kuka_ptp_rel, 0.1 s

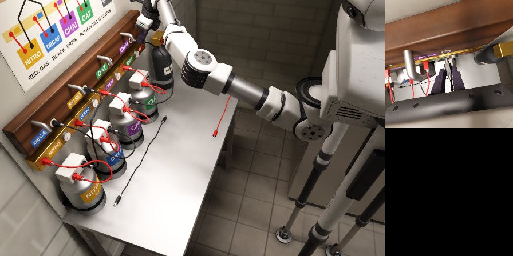R joints -7 109 83 59 -81 -90 -51, 907 -250 402, 44 1 -90, 0 -100 -1, 17. Torso joints 648. Base. Camera 357 671 987, 25 -64 -73, -95 -32 -4

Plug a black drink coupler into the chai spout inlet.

PTP_REL {A1 0.60, A2 -0.11, A3 0.09, A4 -1.25, A5 0.20, A6 0.13, A7 0.69}
GRIP(0.0)
